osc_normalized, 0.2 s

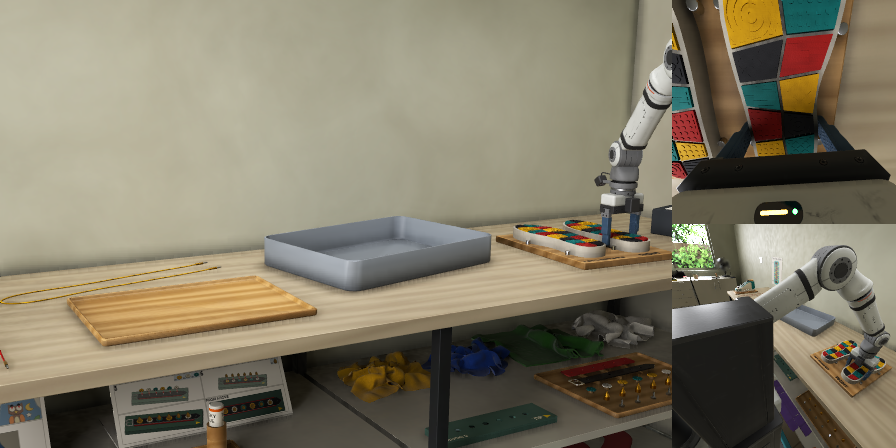R -165 -564 37, 0 1 -100, -100 0 0, 88. Base. Camera 1561 1006 492, -48 -86 -19, -88 48 1

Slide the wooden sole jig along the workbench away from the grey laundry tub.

[-0.158, -0.098, 0.000, 0.000, 0.000, 0.000, -0.38, 0.000, 0.000, 0.000]
